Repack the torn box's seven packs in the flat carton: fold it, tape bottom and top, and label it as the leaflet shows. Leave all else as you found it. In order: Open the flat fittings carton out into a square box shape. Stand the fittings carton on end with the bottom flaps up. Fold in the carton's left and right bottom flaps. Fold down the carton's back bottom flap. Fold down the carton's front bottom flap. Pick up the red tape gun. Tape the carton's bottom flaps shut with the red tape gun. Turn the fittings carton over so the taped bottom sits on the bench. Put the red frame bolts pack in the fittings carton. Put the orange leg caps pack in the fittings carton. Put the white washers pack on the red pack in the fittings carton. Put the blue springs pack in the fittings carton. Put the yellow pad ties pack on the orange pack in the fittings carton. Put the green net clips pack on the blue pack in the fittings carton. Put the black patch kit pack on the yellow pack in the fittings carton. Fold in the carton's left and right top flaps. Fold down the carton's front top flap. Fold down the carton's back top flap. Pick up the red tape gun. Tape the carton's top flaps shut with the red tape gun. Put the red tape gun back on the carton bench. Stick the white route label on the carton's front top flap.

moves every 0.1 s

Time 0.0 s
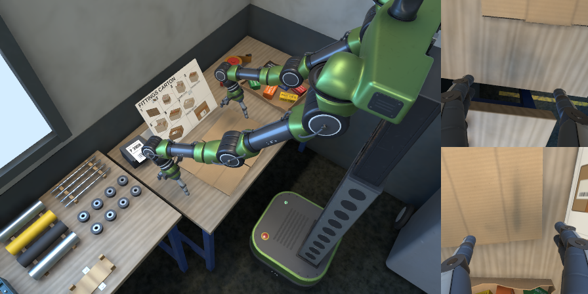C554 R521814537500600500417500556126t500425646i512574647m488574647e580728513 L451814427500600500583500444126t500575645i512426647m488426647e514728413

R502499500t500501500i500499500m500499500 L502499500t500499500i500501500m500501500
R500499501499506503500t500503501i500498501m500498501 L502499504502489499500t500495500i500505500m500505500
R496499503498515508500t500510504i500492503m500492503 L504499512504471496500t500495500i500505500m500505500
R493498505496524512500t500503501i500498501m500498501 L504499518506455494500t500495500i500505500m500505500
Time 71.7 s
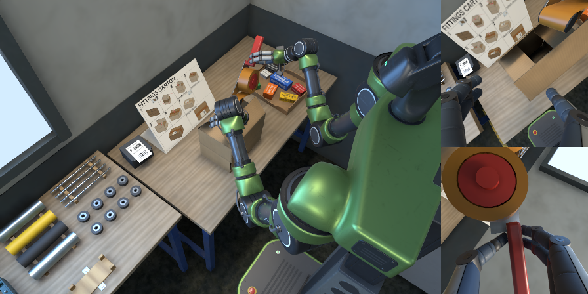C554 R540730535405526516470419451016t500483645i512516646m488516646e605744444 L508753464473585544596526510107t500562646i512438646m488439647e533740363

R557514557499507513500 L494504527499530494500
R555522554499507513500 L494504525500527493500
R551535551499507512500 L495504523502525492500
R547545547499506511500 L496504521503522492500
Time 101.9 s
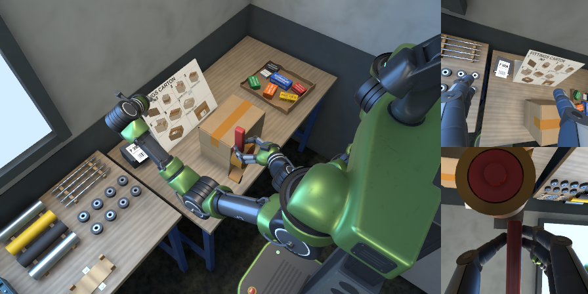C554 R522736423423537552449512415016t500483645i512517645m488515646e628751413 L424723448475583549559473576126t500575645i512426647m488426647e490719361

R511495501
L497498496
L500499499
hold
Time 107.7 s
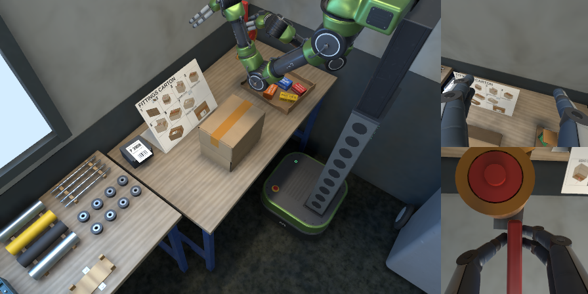C554 R533730606428545553445509417016t500483645i512517646m488515646e638749565 L484698572437571532546500589126t500575645i512426647m488426647e547732512

B516458500
B514463500
B512468500
B510474500
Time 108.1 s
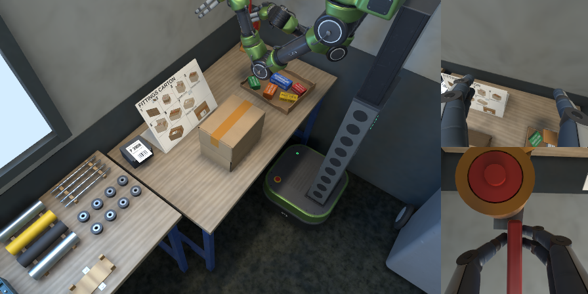C554 R537730621428545553445509417016t500483645i512517646m488515646e643749581 L488698587437571532546500589126t500575645i512426647m488426647e552732528

B508480500
B506486500
B503491500
hold
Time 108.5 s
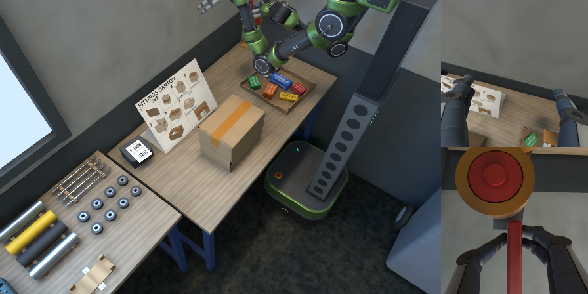C554 R540730629428545553445509417016t500483645i512517646m488515646e645749588 L490698595437571532546500589126t500575645i512426647m488426647e554732535

hold
hold
hold
hold
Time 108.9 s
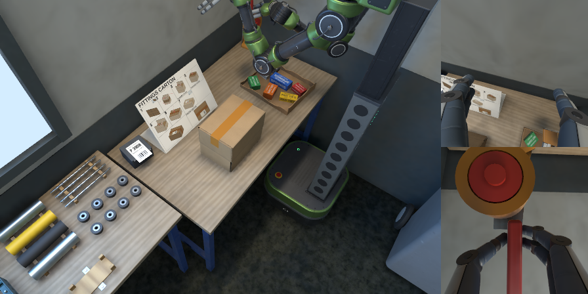C554 R540730628428545553445509417016t500483645i512517646m488515646e645749588 L490698594437571533546500589126t500575645i512426647m488426647e554732535

hold
hold
hold
R502498499
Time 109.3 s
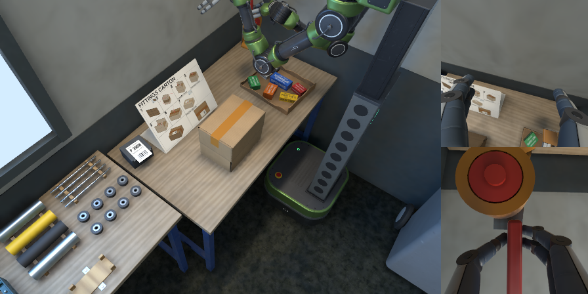C554 R540730629428545553445509417016t500483645i512517646m488515646e645749588 L490698595437571532546500589126t500575645i512426647m488426647e554732535

hold
hold
hold
hold
R502501500e499503500 L502502500e500503500
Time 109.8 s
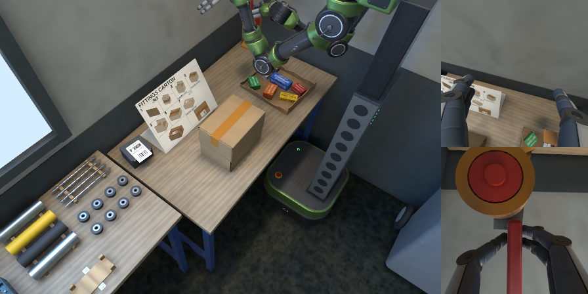C554 R540730629428545553445509417016t500483645i512517646m488515646e645749588 L490698595437571532546500589126t500575645i512426647m488426647e554732535

R502508499e499509500 L502508500e500509500
R502516499e499517500 L502517499e500518500
R502526499e500524500 L502526499e501525499
R501531500e501528500 L501532499e503530498
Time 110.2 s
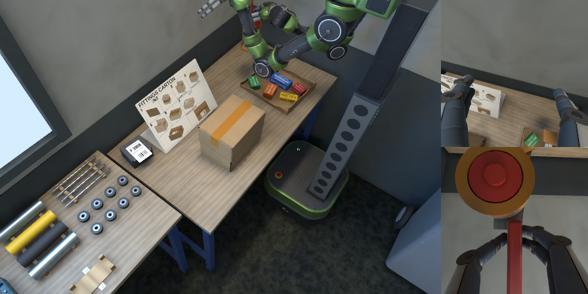C554 R540736628428545553445509417016t500483645i512517646m488515646e646753588 L490704594437571532546500589126t500575645i512426647m488426647e555736535

R501531500e501529500 L501531500e502530499
R502530500e500529500 L501531500e502530499
R502528499e499529500 L502528500e500529500
R502528499e499529500 L502528500e500529500
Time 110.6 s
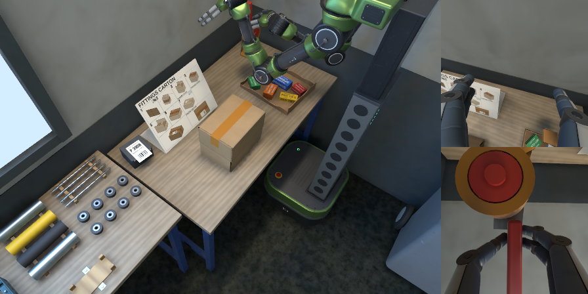C554 R540745629428545553445509417016t500483645i512517646m488515646e646762588 L490713594437571532546500589126t500575645i512426647m488426647e555746534

R502527499e499529500 L502527500e500528500
R502526500e498528500 L502526500e499528501
R502527500e498528500 L502527499e499528501
R502524500e497528500 L502525499e498527502
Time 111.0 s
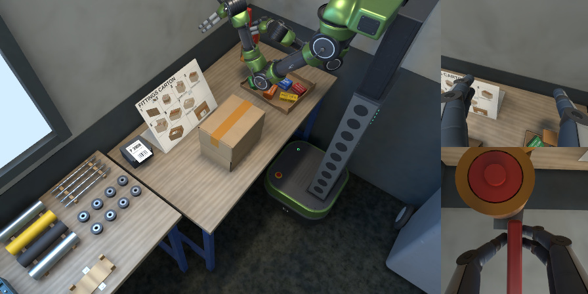C554 R540755629428545553445509417016t500483645i512517646m488515646e646771588 L490723594437571532546500589126t500575645i512426647m488426647e555755535

R501519499e495526500 L501519499e496523503
L501511500
hold
hold
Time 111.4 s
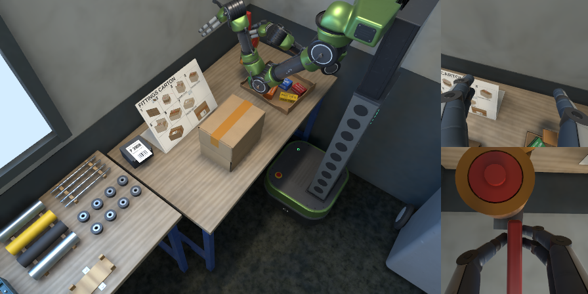C554 R539759628428545553445509417016t500483645i512517646m488515646e645778588 L490726595437571533546500589126t500575645i512426647m488426647e554760535

R502499500
hold
R502499500
hold
R491509506 L501499498
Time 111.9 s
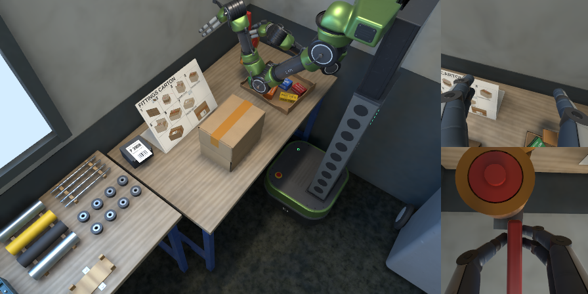C554 R540759629428545553445509417016t500483645i512517646m488515646e645778588 L490727595437571532546500589126t500575645i512426647m488426647e554760535

R473524515 L501499496
R459536522 L500499494
R454540525m500480491 L499500494
R459539523 L499500494
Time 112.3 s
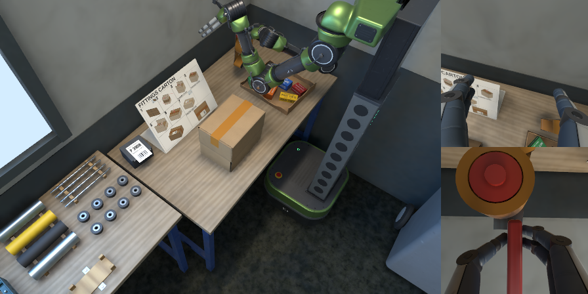C554 R529768634428545553445509417016t500483645i512518646m488515646e640776589 L490726593437571532546500589126t500575645i512426647m488426647e554761534

R466535519 L500500493
R476532514 L501499493
R484529509 L501499493
R490524506498493497500 L500499494
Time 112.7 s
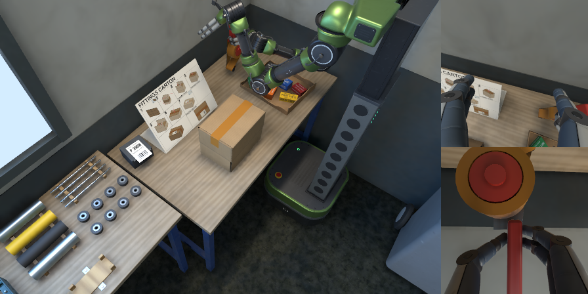C554 R519779639428545553445509417016t500483645i512518646m488515646e635774591 L489727591437571533546500589126t500575645i512426647m488426647e554761533

R493516505495483491500
R493509505492473486500 L501499498
R493506503492467483500
R493505501493465482500
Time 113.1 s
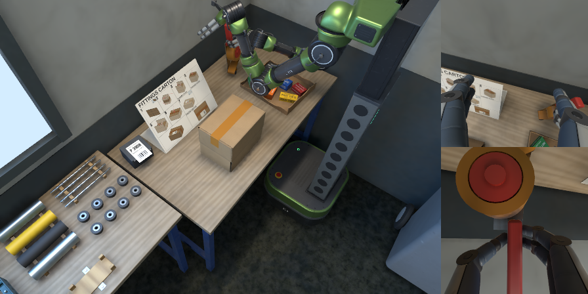C554 R516784640425557533466509406016t500483645i512518646m488515646e636774594 L489727590437571533546500589126t500575645i512426647m488426647e554761533

R492506499495465481500
R492508496496465480500
R491510494498465479500
R492512492500465478500
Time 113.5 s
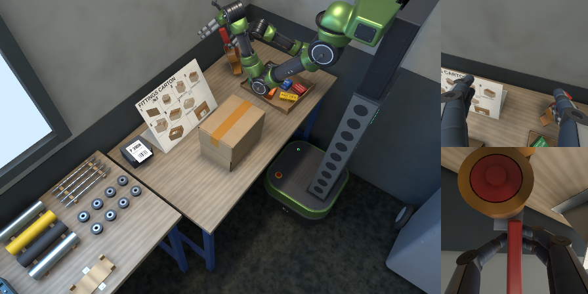C554 R513788639432573502504506400016t500483645i512518646m488515646e632773599 L489727590437571532546500589126t500575645i512426647m488426647e554761533

R493515490503466477500
R494518488505466477500
R495521485507467477500
R497524484509468477500
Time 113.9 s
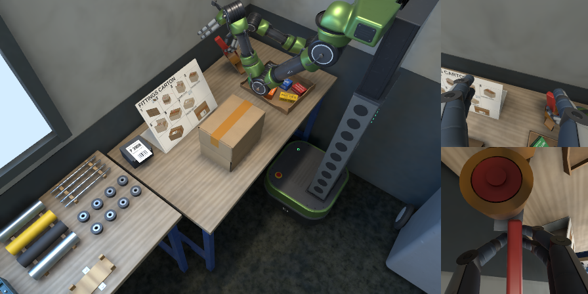C554 R511794635455588483541504409016t500483645i512517646m488515646e624768603 L489727590437571532546500589126t500575645i512426647m488426647e554761533

R499528483512468476500
R501532482514469477500
R503535481516470477500
R505538482519472478500
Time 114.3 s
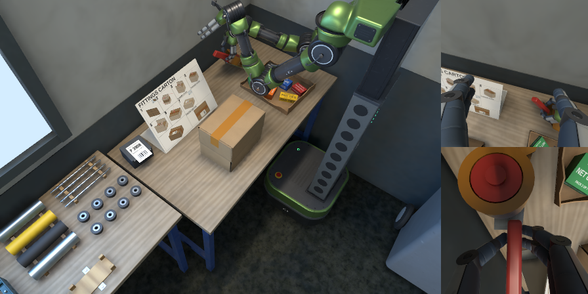C554 R511804629485598486570501429016t500483645i512517646m488515646e616762603 L489727590437571532546500589126t500575645i512426647m488426647e554761533

R507542482521473479500
R507545484523476480500
R508548486524479482500
R507546489523484484500
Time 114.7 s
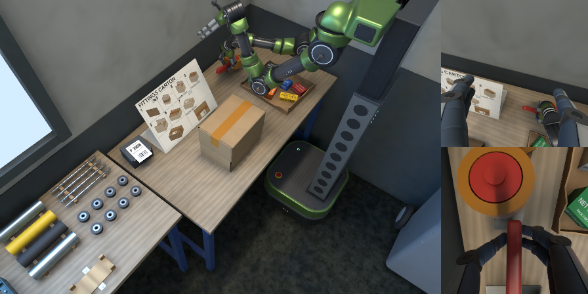C554 R513817625507600505585497448016t500483645i512517646m488515646e610759598 L489727590437571532546500589126t500575645i512426647m488426647e554761533

R506543491521488487500
R504531494516492491500
R503519497510496495500
hold
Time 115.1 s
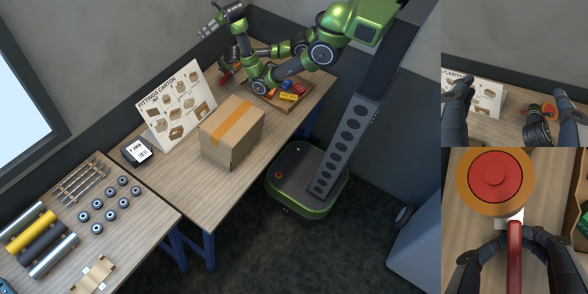C554 R515830623520594529591494458015t500483645i512517646m488515646e604754594 L489727590437571532546500589126t500575645i512426647m488426647e554761533

hold
hold
hold
hold
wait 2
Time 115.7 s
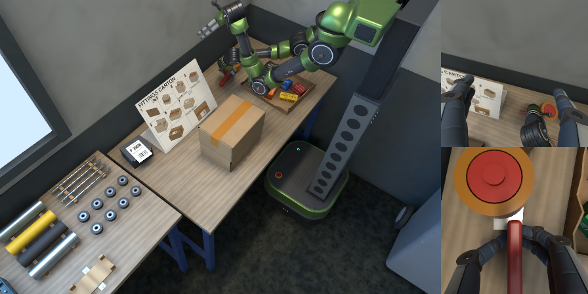C554 R515831623520593530591494458015t500483645i512517646m488515646e603753593 L489727590437571533546500589126t500575645i512426647m488426647e554761533

hold
R502498501
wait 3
R501499501t500520491i500482493m500486495
Rt500506498i500495499m500496499
Rt500499500i500501500m500501500
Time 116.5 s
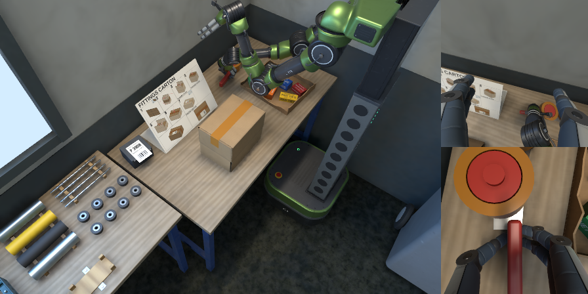C554 R515831623520593530591494458017t500482645i512518647m488516646e603753594 L489727590437571533546500589126t500575645i512426647m488426647e554761533

R502499500t500498500i500502500m500502500
Rt500497500i500503500m500503500
Rt500496500i500504500m500505500
Rt500489500i500509500m500511500
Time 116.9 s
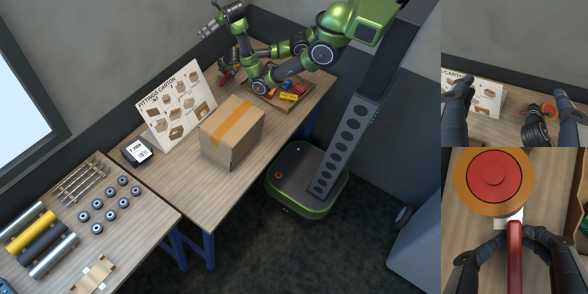C554 R515831623520593530591494458026t500478645i512522647m488520646e603753594 L489727590437571533546500589126t500575645i512426647m488426647e554761533

Rt500491500
hold
hold
hold
R502496500
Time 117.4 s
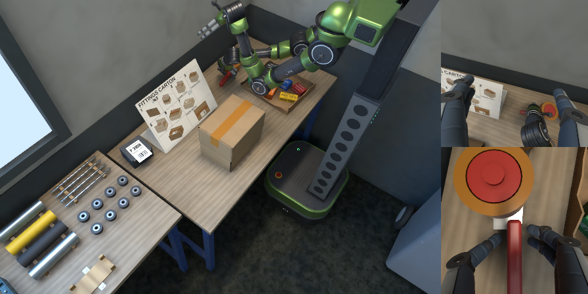C554 R515831623520593530591494458041t500470645i512529647m488529647e603753594 L489727590437571533546500589126t500575645i512426647m488426647e554761533

R502492500
R502483500
R501473500
R501459500
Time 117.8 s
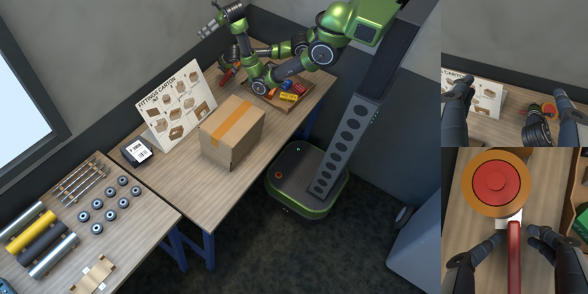C554 R515826623519593530591494458041t500470645i512529647m488529647e605755593 L489727590437571533546500589126t500575645i512426647m488426647e554761533

R501452500
R502461500
hold
hold
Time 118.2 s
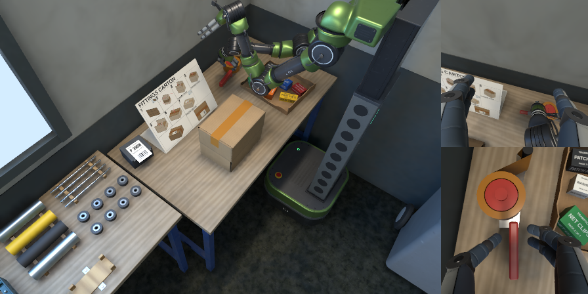C554 R515815623519593530591494459041t500470645i512529647m488529647e607757593 L489727590437571533546500589126t500575645i512426647m488426647e554761533

hold
hold
R502498501499501501500t500499500i500501500m500501500 L502500500499501503500t500499500i500501500m500501500
R508495506498505505500t500491500i500509500m500509500 L503505497496504518500t500491500i500509500m500509500
R516491511496510509500t500482500i500518500m500518500 L504512495491508535500t500488500i500512500m500512500
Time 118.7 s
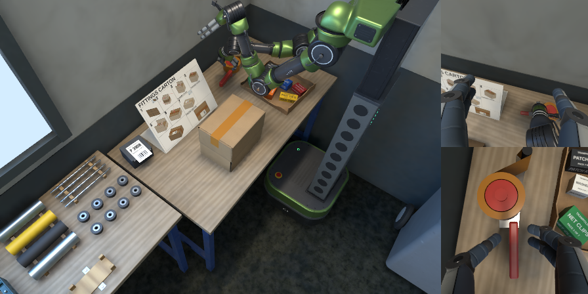C554 R515814624519594529590495457046t500468645i512531647m488531647e608757594 L489727590435569533547503588126t500572646i512429647m488429647e555762532

R524488516494515513500t500478500i500522500m500522500 L504517492485511548500t500489499i500510499m500510499
R528486519493518516500 L505518491480513554500t500489499i500510499m500510499
R530485520492520518500 L505518490475514556500t500498500i500499500m500499500
R532485522492521519500 L504519490472514556500t500490501i500507501m500507501
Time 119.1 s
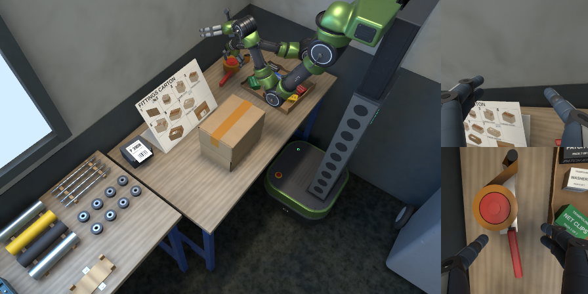C554 R522811628510597521583504445086t500447646i512551647m488551647e618765596 L489731588414538533547537580100t500559645i512442647m488442647e573774524

R533484523491522520500 L502519490468515554500t500495500i500504500m500504500
R535483524491523522500 L502519490464514552500i500503500m500504500
R538481525490525523500 L501518490461514550500i500503499m500503499
R541481527490526525500 L501518490458514548500t500490500i500507500m500507500
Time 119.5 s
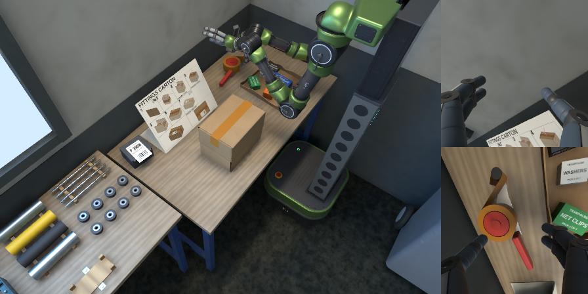C554 R532806636488599510562515423089t500446645i512553647m488553647e632773598 L489737585410494543517586548091t500554645i512445647m488446647e590780512

R545479530489528528500 L501517490456514546500t500501500i500502500m500501500
R549478532489529531500 L501516490453514543500t500503500
R552476533489530534500 L500515490451513541500m500498500
R553475534489530536500 L500514491450513538500
